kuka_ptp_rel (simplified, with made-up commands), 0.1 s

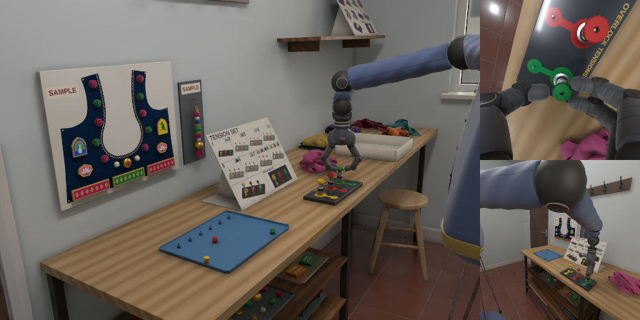R joints 92 67 -105 87 -76 1 87, 728 -638 67, 0 0 -100, 92 40 0, 27, tips 0 -26 158, 15 24 160, -15 24 160. Torso joints 729. Camera 3 915 581, 61 -75 -26, -78 -62 -4

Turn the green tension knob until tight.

PTP_REL {A1 0.33, A2 -0.12, A3 -0.64, A4 -0.12, A5 0.32, A6 0.21, A7 -10.31}
SET_torso({t1 1.3})
